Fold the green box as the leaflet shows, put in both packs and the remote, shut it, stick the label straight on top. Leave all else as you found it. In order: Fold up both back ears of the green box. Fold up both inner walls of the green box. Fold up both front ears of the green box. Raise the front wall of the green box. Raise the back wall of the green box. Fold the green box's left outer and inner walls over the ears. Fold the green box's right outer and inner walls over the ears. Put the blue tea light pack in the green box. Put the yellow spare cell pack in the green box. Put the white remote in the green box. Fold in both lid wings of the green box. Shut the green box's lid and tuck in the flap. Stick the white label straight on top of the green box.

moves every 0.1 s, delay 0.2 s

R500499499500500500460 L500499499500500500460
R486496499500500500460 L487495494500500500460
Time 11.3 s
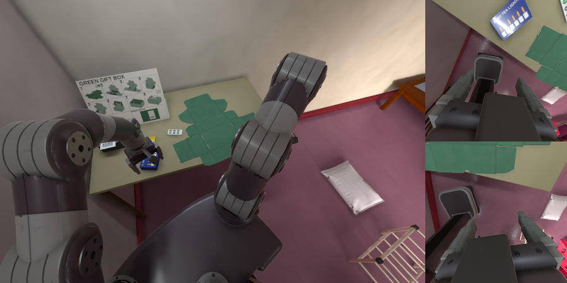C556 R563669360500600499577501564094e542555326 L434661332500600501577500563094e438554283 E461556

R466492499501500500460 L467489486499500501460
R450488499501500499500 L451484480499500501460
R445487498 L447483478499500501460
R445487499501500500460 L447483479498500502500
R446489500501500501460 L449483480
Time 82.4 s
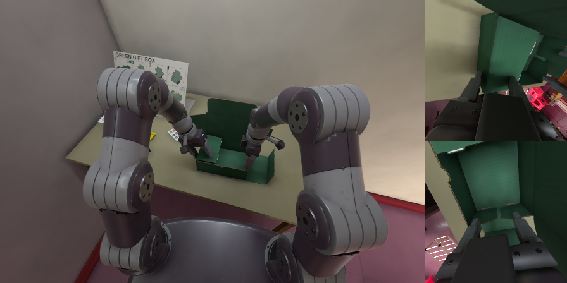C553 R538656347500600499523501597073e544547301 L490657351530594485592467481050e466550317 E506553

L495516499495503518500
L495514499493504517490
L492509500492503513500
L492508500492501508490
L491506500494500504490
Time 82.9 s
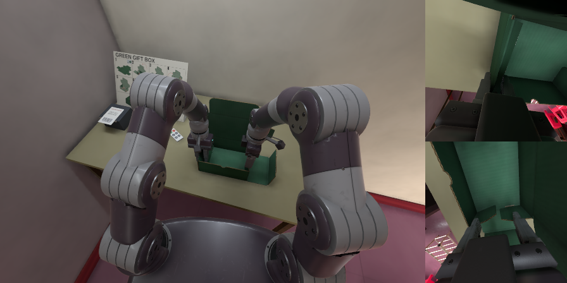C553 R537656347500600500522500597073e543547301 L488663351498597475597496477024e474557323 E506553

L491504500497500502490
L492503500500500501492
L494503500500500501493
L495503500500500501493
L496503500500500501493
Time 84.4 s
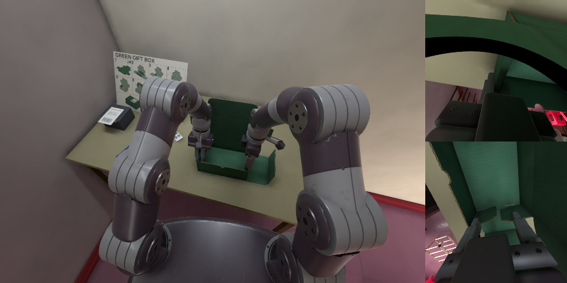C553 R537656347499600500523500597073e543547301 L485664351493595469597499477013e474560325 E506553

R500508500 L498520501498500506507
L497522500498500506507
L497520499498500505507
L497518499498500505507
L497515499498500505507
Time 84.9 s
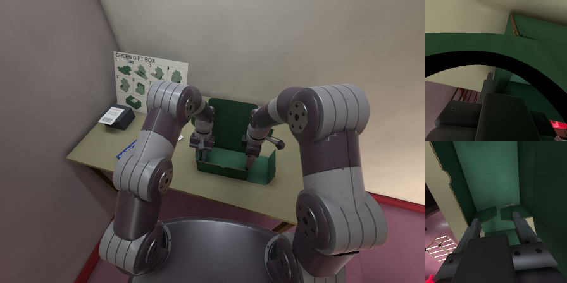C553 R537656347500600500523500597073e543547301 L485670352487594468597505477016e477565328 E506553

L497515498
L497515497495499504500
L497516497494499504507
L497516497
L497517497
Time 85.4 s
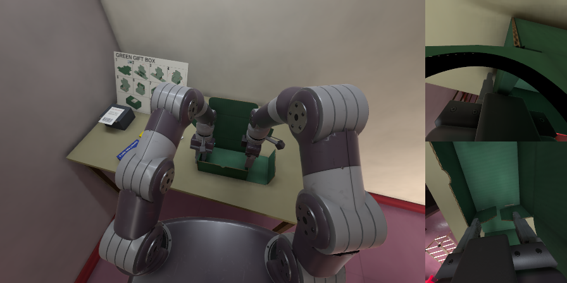C552 R537656348500600500523500597073e543548302 L485672353485595472597508477017e478565328 E506553

hold
L497516496492499504507
hold
hold
hold
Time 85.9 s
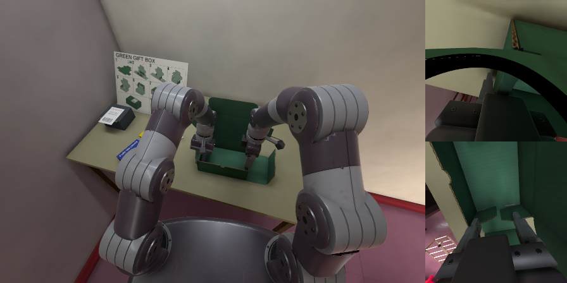C552 R537656348499600500523500597073e543548302 L485672354485595473597509477017e478566329 E506553

hold
R503507500 L498509498
R505504499 L499507497492499503500
R507492499 L499507496
R507480499500501499497
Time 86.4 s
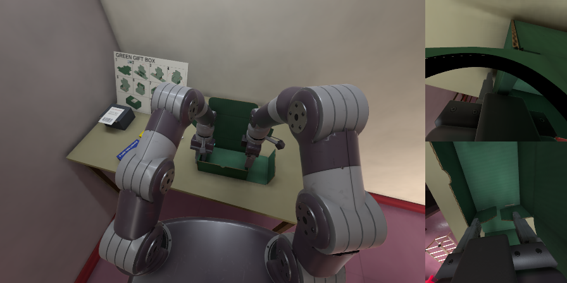C552 R538656348499600500523500597072e544547302 L485672353485595474597509477017e478565328 E506553

R508480500501507499500 L498508496
R510492499500515500500
R511499500500519500500
R510501500500520500500
R510501500500520500500
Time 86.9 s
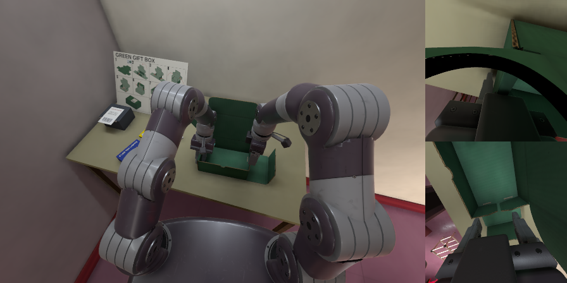C553 R542650346499600500536500593069e546544297 L485672353485595473597509477017e478564328 E506553

R510501500500520500500
R510500500500519500500
R510500500499519500500
R510501499499520500500
R510501499500520500500
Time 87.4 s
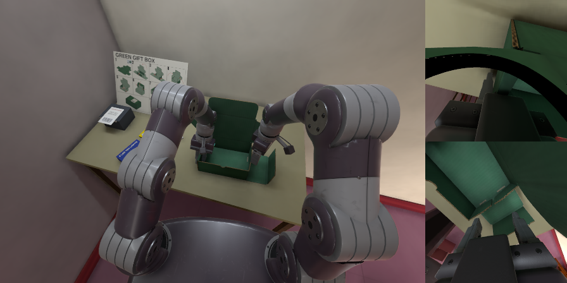C553 R547650346499600500567500575069e548544296 L485672353485595473597509477017e478565328 E506553

R510501499500519500500
R510500500500519500500
R510501500500519500500
R510501500500520499500
R510501499499520499500
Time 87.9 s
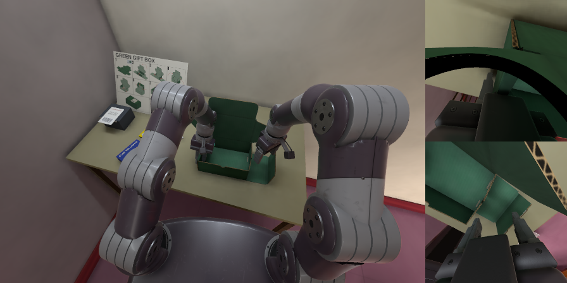C553 R552650345499600500588500547069e551543296 L485672353485595473597509477017e478565328 E506553

R510500499499520500500
R510501500500519500500
R509503500500519500500
R507509500500519499500
R505516500500519498465
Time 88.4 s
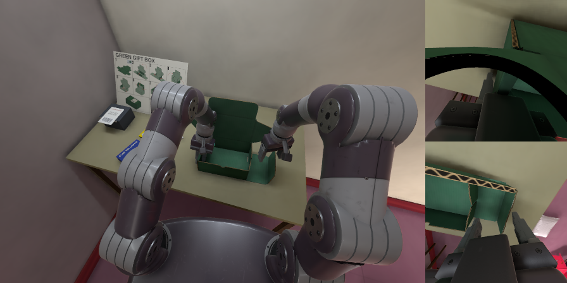C553 R558650344500600500599500513069e553544296 L485672353485595473597509477017e478565328 E506553

R502525501499519497500
R499531501499518496500
R498523501500511497500
hold
R500501501500501500500
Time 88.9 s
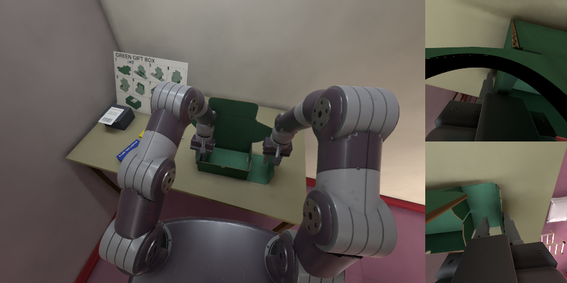C553 R559661344504600498598495480034e553549303 L485672353485595473597509477017e478564328 E506553

hold
hold
hold
R499501501500499499466
R498500501500499498500
R497495502499500496500
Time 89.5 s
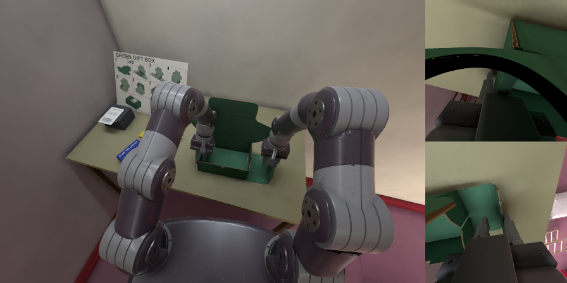C553 R559662344505600499597495478034e552549303 L485672353485595473597509477017e478565328 E506553

R495489502498500494500
R490481503499500494500
R485475504499500495500
R481473505499500497500
R481476506500500501540
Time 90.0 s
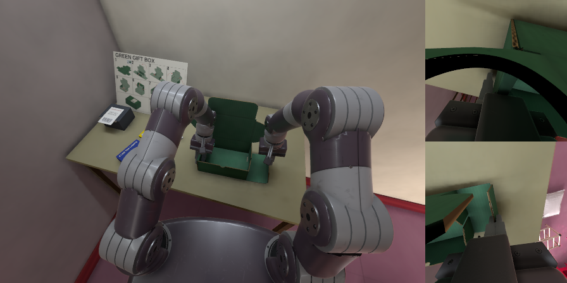C553 R557656344516599496596483478003e547547301 L484672353485595473597508477017e478565328 E506553

R494494503502499509540
R511512499504499517540
R520528497505500520540
R514534498505500520537
R496530502504500519500
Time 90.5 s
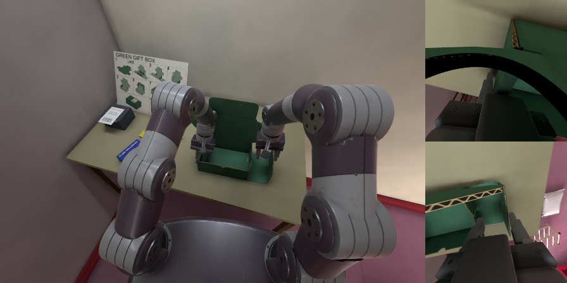C553 R556653344505600498598495479071e552546299 L485672353485595473597509477017e478565328 E506553

R481520505504500519500
R481514505505500520500
R488513503505500520500
R488509504505500520500
R484504505505500519500
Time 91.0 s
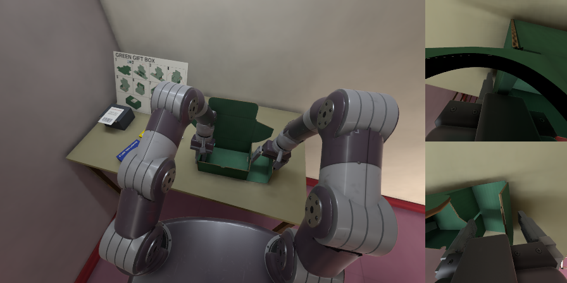C553 R553665345471595506593530479094e562554305 L485672353485595473597509477017e478565328 E506553

R483492505503500512500
R478482504
R473476504
R474473503501499503500
R474474497501499506500
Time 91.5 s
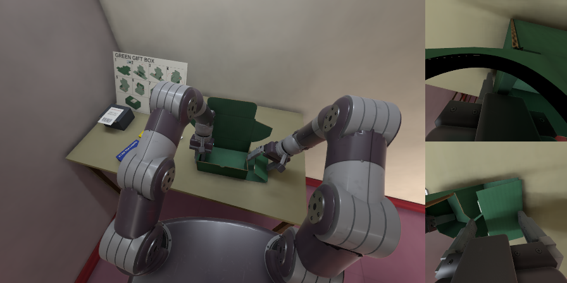C553 R545662347453587511585548481094e561554303 L484672353486595472597508478017e478565328 E506553

R472477491502500510500
R470483487502500511500
R472488487502500509486
R483496490
R495503493499500500477
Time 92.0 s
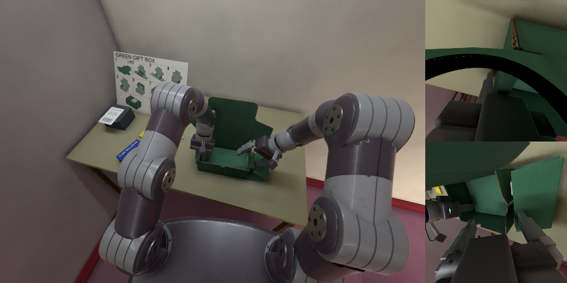C553 R531651343443581513579559483094e557548296 L485672353485595472597508478017e478565328 E506553

R501507496498500494500
R502508499497500490500
R502505500498500492500
R501503501
hold
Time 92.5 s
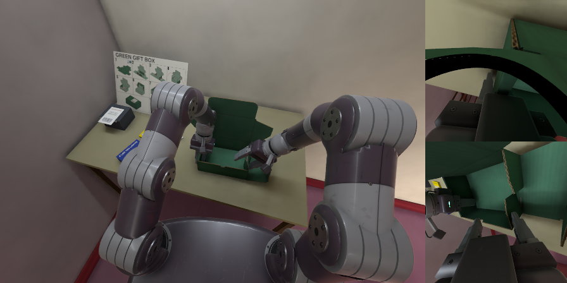C553 R529653340449585512583553481067e554547295 L485672353485595472597508478017e478565328 E506553

hold
R509482508499500495513
R520467514497499490500
R535470513497499488500
R546485508497500489500
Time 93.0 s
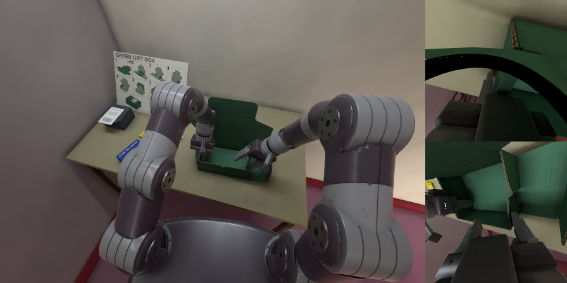C553 R532648342454588511586548481067e553543292 L485672353486595472597508478017e478565328 E506553

R553496505498500491500
R552505503499500494516
R536523502500500500500
R517540501501500507500
R503546501502500512500
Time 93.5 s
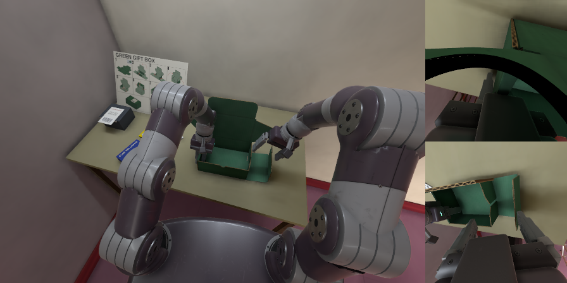C553 R555644345466594508592535480090e561544294 L485672353486595472597508478017e478565328 E506553

R495542502503500514504
R489533503504500516500
R486525503504501516500
R490514503503501511500
hold
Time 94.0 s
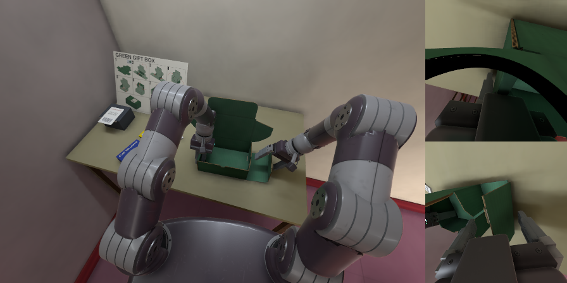C553 R553664346445583511581556482094e571560306 L485672353486595472597508478017e478565328 E506553

hold
hold
hold
R497500501501500502500
R495500502501500503500
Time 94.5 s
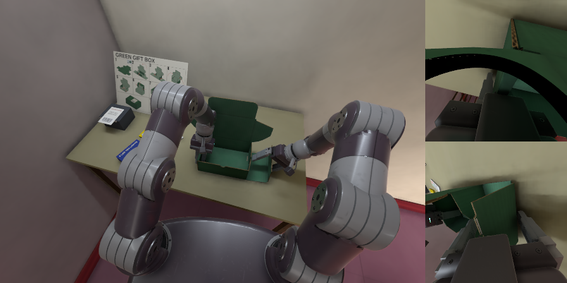C553 R552666346440579513577562483094e572561307 L485672353486595472597508478017e478565328 E506553

R495500502501500503500
R496498502
R495491501
R494484502
R491480503
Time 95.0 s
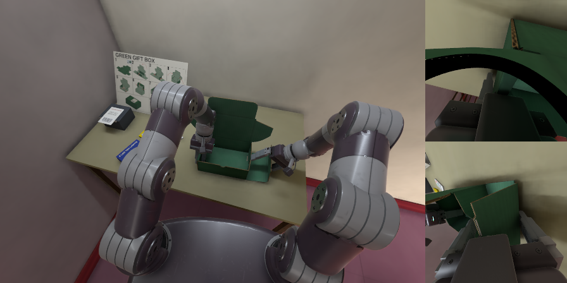C553 R549665347437577514575564484094e572561307 L484672353486595472597508478017e478565328 E506553

R488479503
R483481502499499499500
R481484502
R486491501
R494497501500500500500
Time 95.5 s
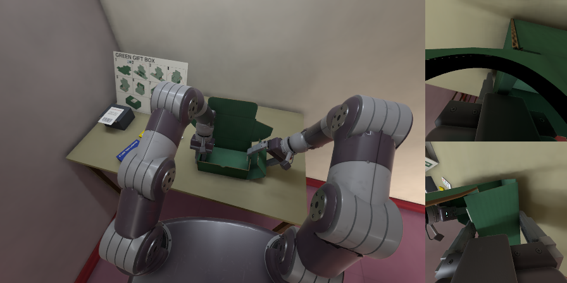C553 R543655348438578513576563484094e565554303 L485672353486595472597508478017e478565328 E506553

hold
hold
R488495496500500500500
R475490490500500499500
R468489487
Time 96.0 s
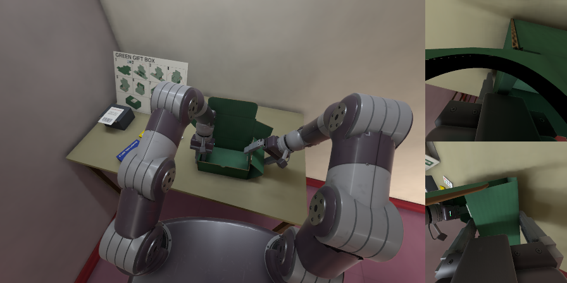C553 R540654347439578513576563484094e563552301 L484672353486595472597508478017e477565328 E506553

R470492487499500500486
R482497490499500499500
R494502493499500498483
R499507496498500494500
R499508498497499491500
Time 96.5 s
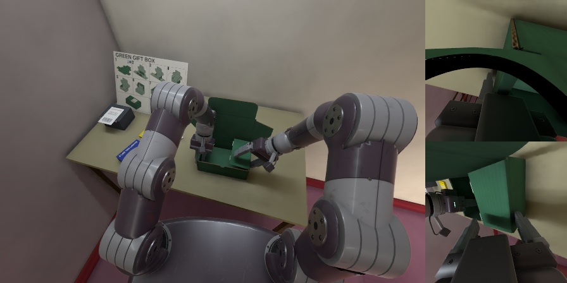C553 R530651341442581513579559483068e556547295 L484672353486595472597508477018e477565328 E506553

R499505499498499494500
hold
R499502501499500501500
hold
hold
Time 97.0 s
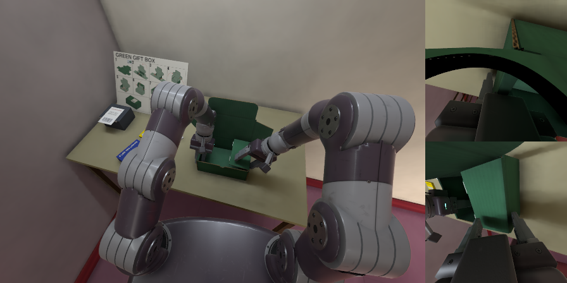C553 R530653341450586511584551482067e554546295 L484672353485595472597508476017e478565328 E506553

R496507500496501495497
R493513498491502488500
R493517498488501486494
R494520499487499486481
R496522500487498487500
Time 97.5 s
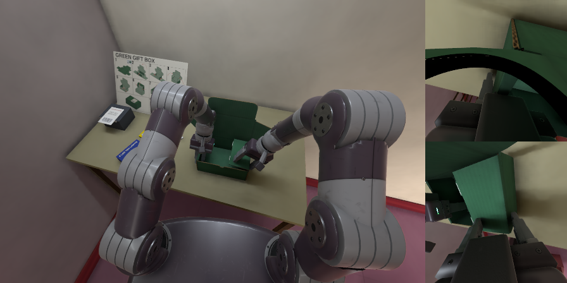C553 R529656340465594503591535476061e549546298 L484672353485595472597508476018e477565328 E506553

R495522500488498488482
R499520499487497490500
R498499502502500503500 L499501501500500500500
L499501501500500500500
hold
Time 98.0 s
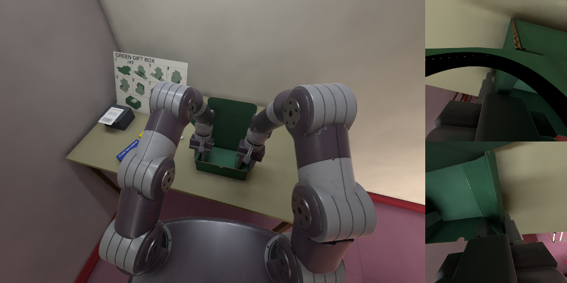C553 R531661338485598486596511474035e544550305 L484672353487596473597507476017e477564327 E506553

hold
R498498501
R497499501501500502507
R495499502500500501500
R494502502498500500500
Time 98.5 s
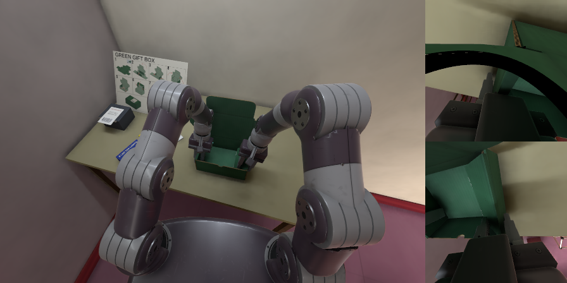C553 R531660338481598491595516474042e545548302 L484672353487595473597506476016e476564327 E506553

R494507502495500498500
R495512501493499497496 L501501498
R495516501491498497500
R494517501492499499500
R494512501495500500500
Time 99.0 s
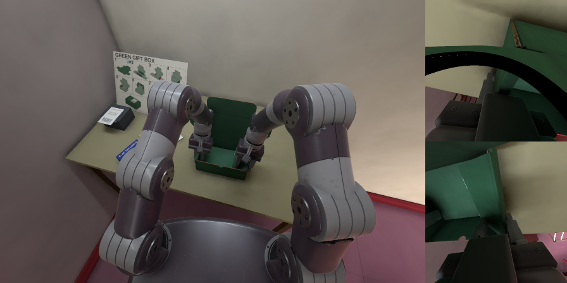C553 R530663339487597480596507475044e543552308 L483672354488596473597506477017e476564328 E506553

hold
hold
hold
hold
R496495504502498496510 L501503498499500502505
R497488507503497490500 L502504497
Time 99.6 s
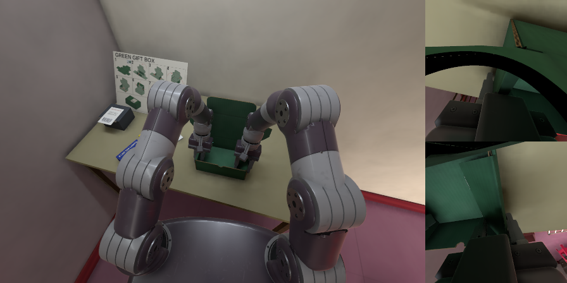C553 R530665339488596475597505474044e542555311 L483672354488595473597506477017e476564328 E506553

R496487507502496486500 L502505497
R498494503500497487490 L501507496498500502500
R499502502499498492500
R500508502500499497490
R499510503501499499490
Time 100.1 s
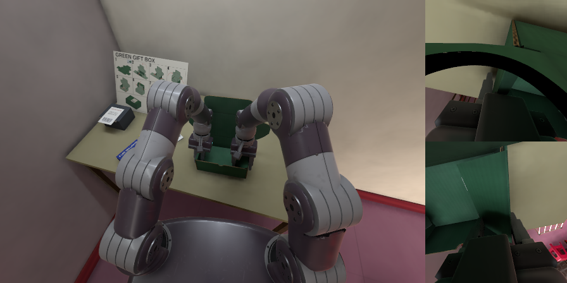C553 R530662340507597475597488479052e537554310 L484672354489596473597505477018e476564328 E506553

R499508503501499500490
R497505503500499500490
R498505502500499499490
R497505503500500500490
hold
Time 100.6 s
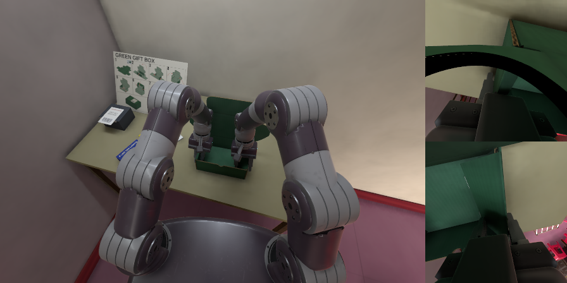C553 R532664340508597475597487479042e537555311 L483672355488596473597505477016e476565329 E506553

R494505503500499500500
hold
hold
hold
R494505503500499500490
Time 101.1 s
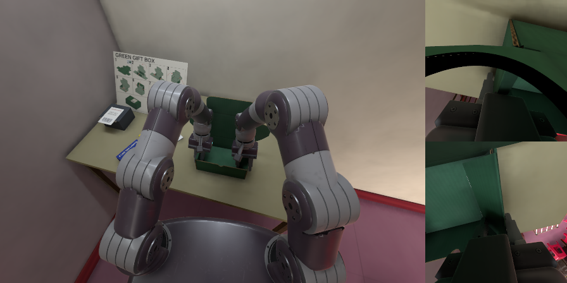C553 R532664340509597476597486479039e536555311 L483672354488596473597505477016e476564329 E506553

hold
hold
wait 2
R493505503500499501492
hold
R493505503500499500504
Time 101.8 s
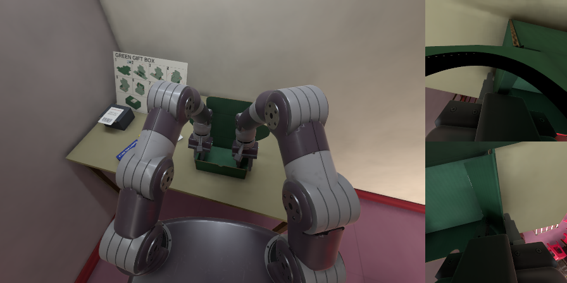C553 R533664340508597476597487479035e537555311 L483672354489596473597505477016e475564329 E506553

hold
hold
hold
hold
R489498506503499500520
R485492508505498500500
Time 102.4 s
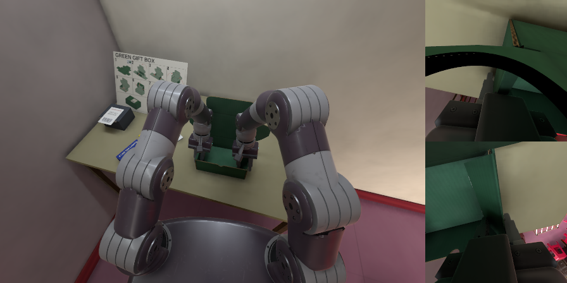C553 R533664340508597476597487479036e537555311 L483672354489596473597505477016e475564328 E506553

R488486506506498500500
R488486505506499500500
R490491504
hold
L503506495498501506500
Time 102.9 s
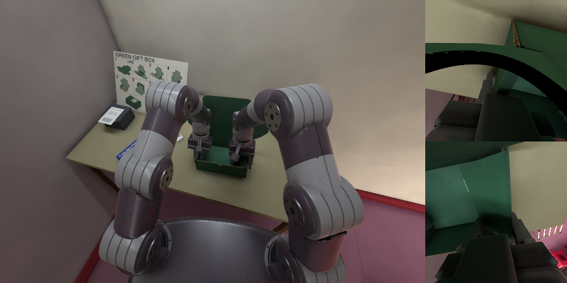C553 R529660341508598483597488480061e535551306 L483672354491596473598503478018e475564328 E506553

hold
hold
R497503503499499500492
R499507503497499500490
R500509503496499500500
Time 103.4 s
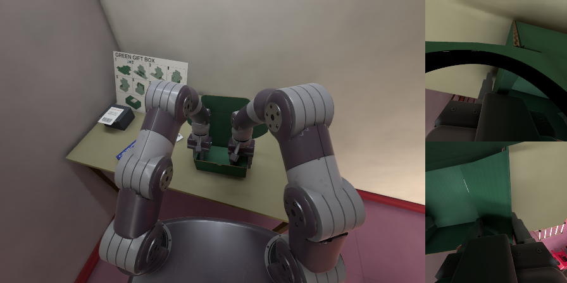C553 R528660341508598483597488479061e535552307 L483672354491596473598503478018e475564328 E506553

R499509503496499501490
R498508503496499501490
R498507503497499500490
R499506503497500500490 L502506496
R499508503497499500490
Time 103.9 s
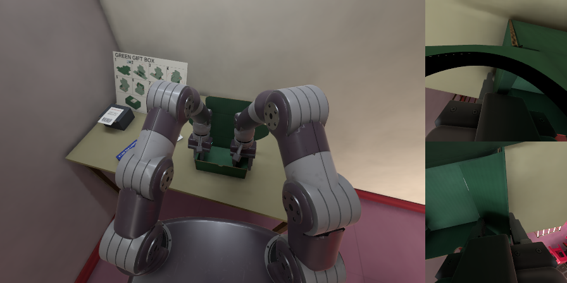C553 R531664341507597477597489480049e536555311 L483672354489596473597505477017e475564328 E506553

R499508503498499500490
R497507503499499500490
R496506503500499501490
R494506504500499501490
R494506504500499500490
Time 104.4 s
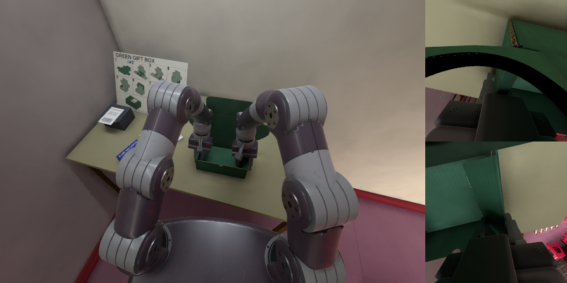C553 R532664341507596474597488480039e537556312 L483672355489596473597505477016e475565329 E506553

hold
hold
R491500504503500504504
R489493504507501509509
R488486504509502512500
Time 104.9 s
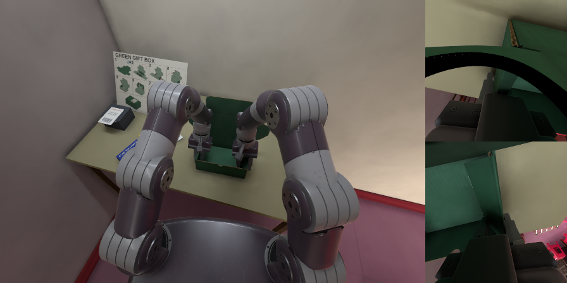C553 R532664341506597475597488480036e537555312 L483672355489596473597505477017e475564329 E506553

R491482503509502514507
R492482504510502515500
R494483505511503516509
R493482506511503517500
R494482505509502517509
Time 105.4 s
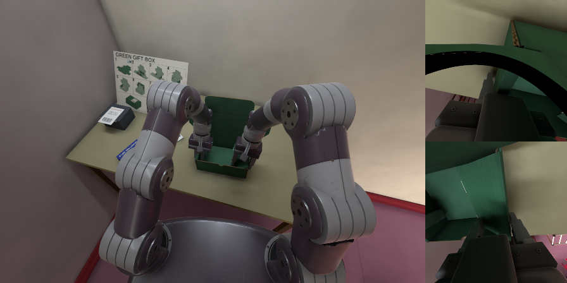C553 R528658342483598491596515477068e544548302 L484672354490596473597504478016e476564328 E506553

R494481505509501517500
R496482504509501517513
R497482505509501518500
R499484503509501517500
R499488503506500511500
